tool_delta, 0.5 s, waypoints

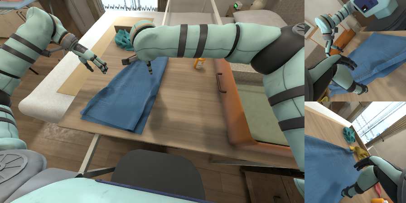R -18 320 376, 11 99 8, -7 -8 99, 65, tips 12 0 105, 18 78 106, 3 78 105. L -259 325 356, 9 100 -3, -97 10 24, 56, tips 12 -5 105, 18 -74 106, 3 -74 105. Base. Head 9 49. Camera 420, -2 87 50, 100 3 0

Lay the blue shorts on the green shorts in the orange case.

R494448543512511549505t500498500i500502500m500503500 L461462539501500510504t500502500i500498500m500498500 B500500500
